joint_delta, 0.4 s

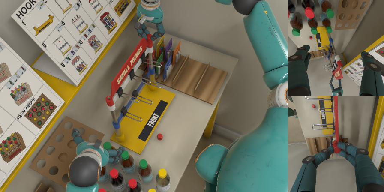R joints 107 72 -75 79 105 -100 32, 523 -317 344, 6 1 -100, 100 0 6, 8, tips 0 -13 145, 12 11 146, -12 14 146. L joints 88 73 -60 116 -84 57 67, 482 94 303, 36 -54 -76, 93 12 35, 126, tips 0 75 145, 12 -74 147, -12 -74 147. Torso joints 480. Base. Camera 118 352 1208, 30 -44 -85, -88 -48 -6

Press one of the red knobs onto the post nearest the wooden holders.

R500498500497501498500492t500522488i500483492m500480491 L498499499499500499499500 B500500500
